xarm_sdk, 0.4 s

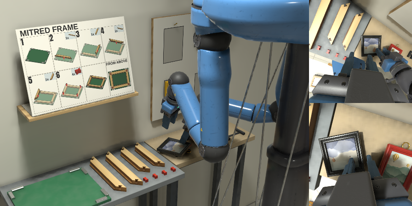R 448 11 42, 32 17 -93, 48 -88 0, 36. L 385 152 190, 33 -7 -94, 29 -94 17, 36. Camera -835 1064 946, 75 -52 -40, -56 -83 1
right.set_servo_cartesian([447.7, 10.5, 41.5, -180.0, -21.3, 28.5])
right.set_gripper_position(324)
left.set_servo_cartesian([385.1, 152.0, 189.6, 169.8, -17.0, 20.4])
left.set_gripper_position(326)

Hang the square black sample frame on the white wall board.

right.set_servo_cartesian([447.6, 11.0, 35.3, -180.0, -21.3, 28.5])
right.set_gripper_position(0)
left.set_servo_cartesian([384.7, 152.0, 189.7, 169.7, -17.0, 20.4])
